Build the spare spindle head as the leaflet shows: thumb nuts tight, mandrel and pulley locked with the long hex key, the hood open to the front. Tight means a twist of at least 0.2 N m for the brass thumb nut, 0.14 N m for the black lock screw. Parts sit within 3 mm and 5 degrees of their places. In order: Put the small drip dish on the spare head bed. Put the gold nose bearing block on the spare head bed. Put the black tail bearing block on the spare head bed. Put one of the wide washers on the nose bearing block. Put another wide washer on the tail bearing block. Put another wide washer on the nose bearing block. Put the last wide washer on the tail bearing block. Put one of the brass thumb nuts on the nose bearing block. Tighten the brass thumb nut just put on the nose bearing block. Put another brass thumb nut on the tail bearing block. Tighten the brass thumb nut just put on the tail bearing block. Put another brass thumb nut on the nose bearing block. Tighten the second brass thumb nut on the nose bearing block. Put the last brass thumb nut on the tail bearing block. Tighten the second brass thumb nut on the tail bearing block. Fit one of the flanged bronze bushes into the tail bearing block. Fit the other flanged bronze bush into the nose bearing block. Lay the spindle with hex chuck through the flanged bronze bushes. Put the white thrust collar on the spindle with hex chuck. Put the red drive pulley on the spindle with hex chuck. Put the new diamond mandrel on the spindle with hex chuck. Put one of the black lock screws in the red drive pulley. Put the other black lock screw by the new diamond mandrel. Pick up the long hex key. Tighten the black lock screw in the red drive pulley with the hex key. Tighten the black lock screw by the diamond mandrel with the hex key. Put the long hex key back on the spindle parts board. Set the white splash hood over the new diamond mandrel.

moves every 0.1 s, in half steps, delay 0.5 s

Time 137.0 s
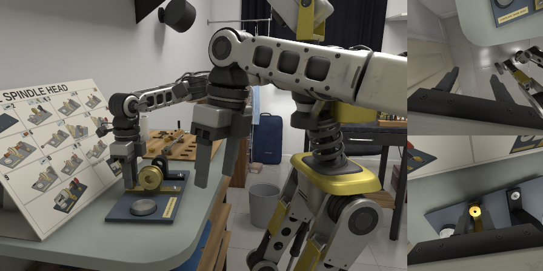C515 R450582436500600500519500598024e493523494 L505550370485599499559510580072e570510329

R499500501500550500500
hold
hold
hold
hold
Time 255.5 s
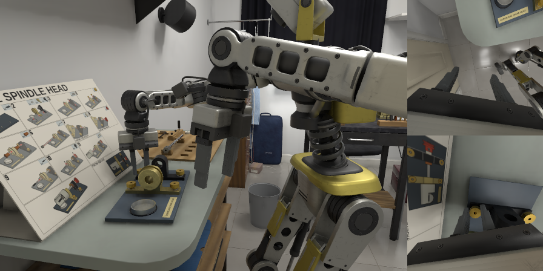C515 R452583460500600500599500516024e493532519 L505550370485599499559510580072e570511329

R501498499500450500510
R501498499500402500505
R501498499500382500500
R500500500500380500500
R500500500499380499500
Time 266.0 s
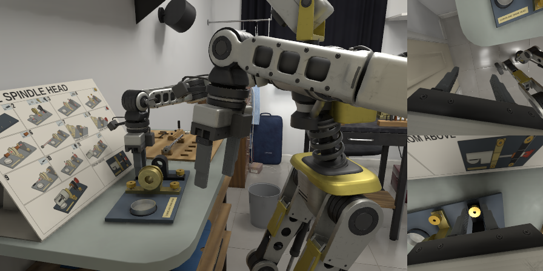C515 R452582460500600500509500600031e492528520 L505550370485599499559510580072e570511329

R503426552504512504500e498458547
R504450582504518507500
R507482605506522509500
R504498616507526510500
R497500617508526511500
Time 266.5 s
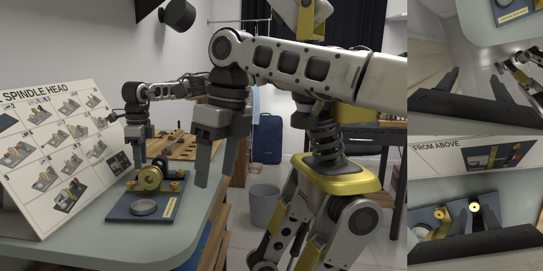C515 R452575460499600501509499600037e491525520 L505550370485599499559510580072e570511329

R487500616508524511500
R477500614505524511500
R466500611505524511500
R455498608505524511500
R445498604504522510500
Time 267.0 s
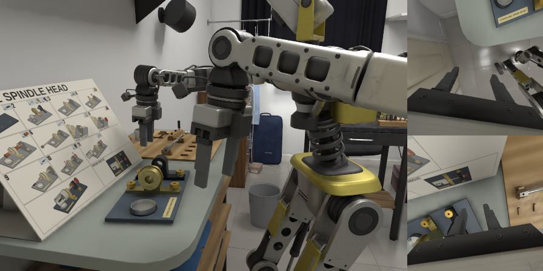C515 R453566482492600506526497596037e495520540 L505550370485599499559510580072e570511329

R439500601503520511500
R436500598504520513500
R433498595505518511500
R432498594505518511500
R436500587503518511500
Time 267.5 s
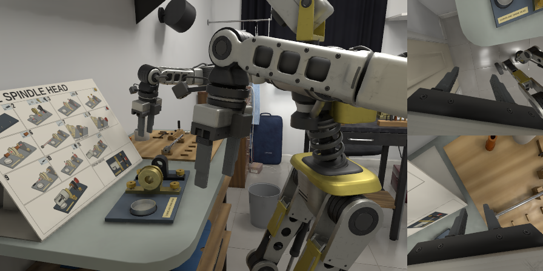C515 R444566515483597515549496587037e504518557 L505550370485599499559510580072e570511329

R454512562503512509500
R471524534501506504500
R486520514
hold
R501500499501500501500
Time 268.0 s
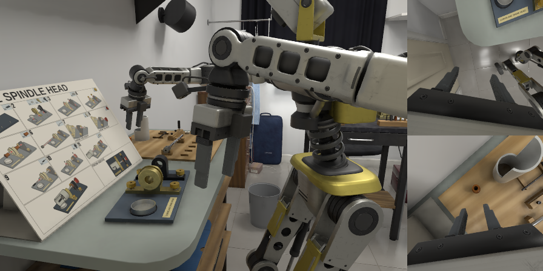C515 R427566541477595521564498576037e506518560 L505550370485599499559510580072e570511329

hold
hold
hold
hold
R496520501
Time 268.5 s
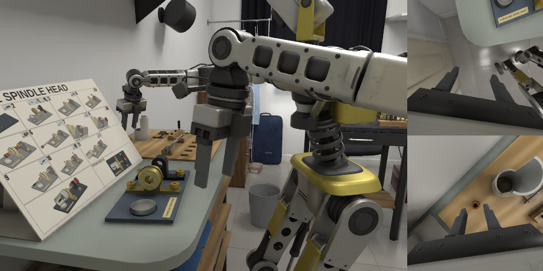C515 R422569548475594523568500574037e504519557 L505550370485599499559510580072e570511329

R493540504
R494550506
R494546506
R496536504
R497524503
hold
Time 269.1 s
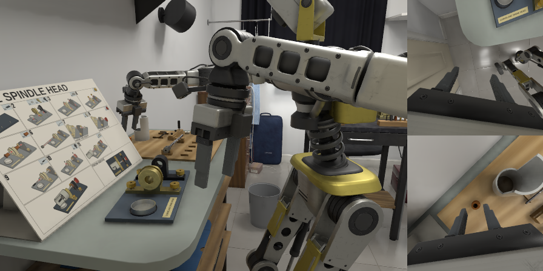C515 R422570548475594523568500573037e504519557 L505550370485599499559510580072e570511329

hold
R500500500500500500463
hold
hold
hold
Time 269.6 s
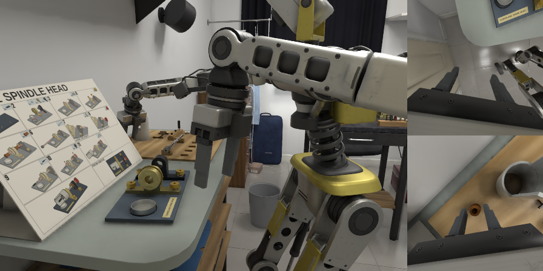C515 R420581549475594523568500574037e504523555 L505550370485599499559510580072e570511329

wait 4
R510474496
R524446490
R547424482499500501500
R563426475
R554440478
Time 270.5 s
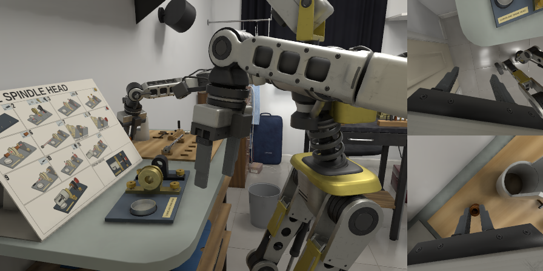C515 R420581550475594524568500574021e504524555 L505550370485599499559510580072e570511329

R538460485
R518480493
R506492497
hold
hold
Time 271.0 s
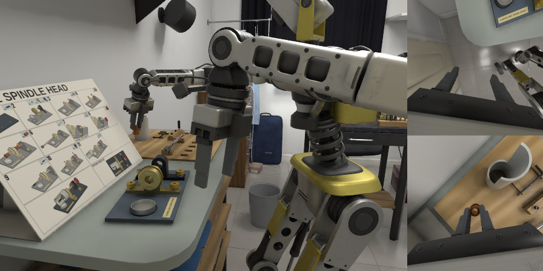C515 R429568546474594523568501574021e509519563 L505550370485599499559510580072e570511329

B500500499
B500500489
B500500473
R501500504 L499500501 B500500455
B500500443
R501500504 L500500503 B500500439
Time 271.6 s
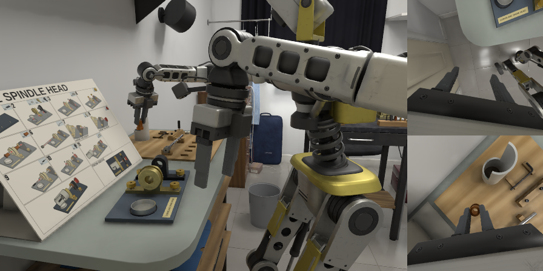C515 R434563544475594523568500574021e511517566 L505550370485599499559510580072e570511329

B500500444
L500500500 B500500456
R500500497 B500500474
R499500496 L500500497
R497498494 L501500496
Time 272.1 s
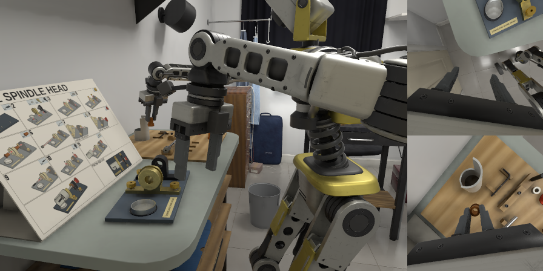C515 R445563561478594526576500565021e525517574 L495550380485599500568510572072e554511332

hold
hold
hold
R503498469487508498500 L493498527507478493470
R505496434473516498500 L485498554516456485500
